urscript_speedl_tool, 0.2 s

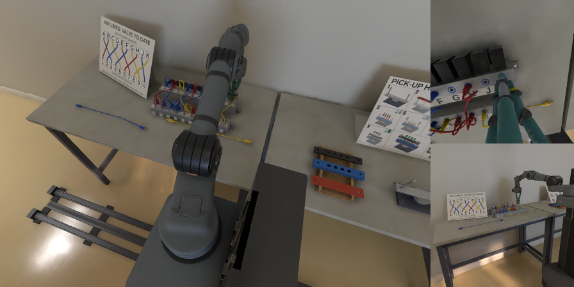R 82 710 780, 0 100 -1, 98 0 19, 12. Base. Camera 797, 0 82 58, 100 0 0

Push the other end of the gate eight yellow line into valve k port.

speedl(in_tool([0.004, 0.001, 0.022, 0.00, 0.00, 0.00]), a=5)
rq_move(255)
set_base([0.000, 0.000, 0.00])
